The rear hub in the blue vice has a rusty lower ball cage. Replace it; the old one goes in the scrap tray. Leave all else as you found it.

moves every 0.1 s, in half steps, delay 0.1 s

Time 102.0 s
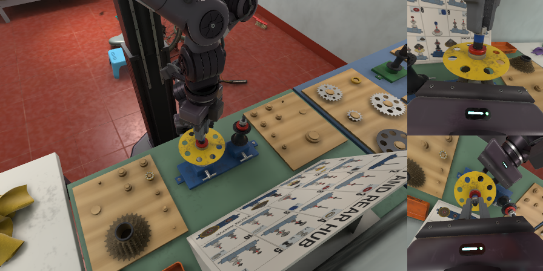C553 R501619340500600500530500595016e446500327 L502639338524521405403500475023e529587449

R497498503500394500500
R496498501500394500500e500500500
R496498501500394500500e500502500
R496498501500394500500e500502500
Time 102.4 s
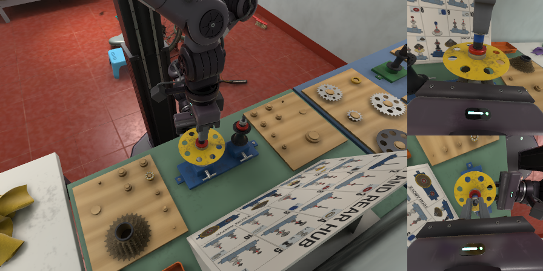C553 R501619340500600500452500588016e446500327 L502639338524521405403500475023e529587449

R496498501500402500515e503500501
R496498501500440500511
R496498501500478500500
hold
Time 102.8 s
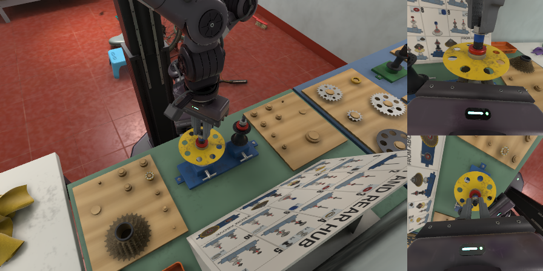C553 R501619340500600500412500548019e446500327 L502639338524521405403500475023e529587449

hold
hold
hold
hold
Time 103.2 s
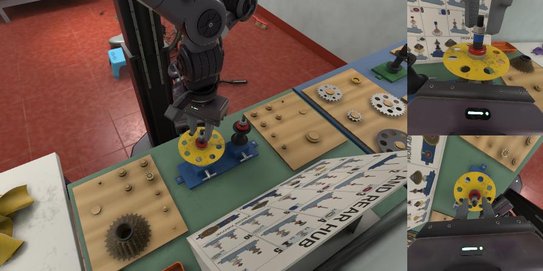C553 R500619340500600500412500547028e446500327 L501639338524521405403500475023e529587449

hold
hold
R499500503500546500500
R499500503500590500500
R499498503500604500500
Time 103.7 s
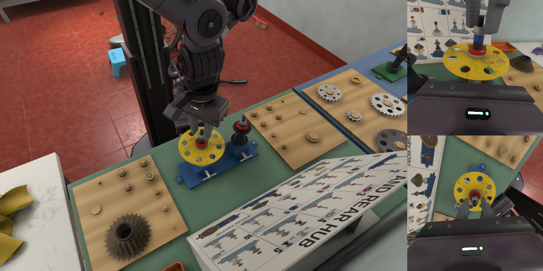C553 R500619340500600500426500567027e444503325 L501639338524521405403500475023e529587449

R499498503500606500500
R498500501500606500500
R498500501500604500500
R501498502498606501500
